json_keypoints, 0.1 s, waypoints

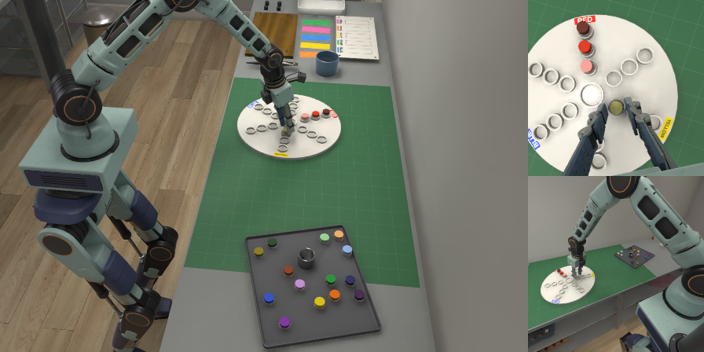R 530 341 877, 21 15 -97, 56 -83 -1, 35. Base. Camera 585 -940 1867, -7 72 -69, 99 10 0
{"arm": {"points": [504.8, 323.5, 992.6, 514.4, 364.0, 876.7, 545.3, 317.9, 876.4]}, "base": [0.0, 0.0, 0.000]}

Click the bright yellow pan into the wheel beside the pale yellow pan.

{"arm": {"points": [506.9, 313.3, 1004.4, 516.8, 354.2, 888.6, 547.1, 307.8, 888.1]}, "base": [0.0, 0.5, 0.000]}
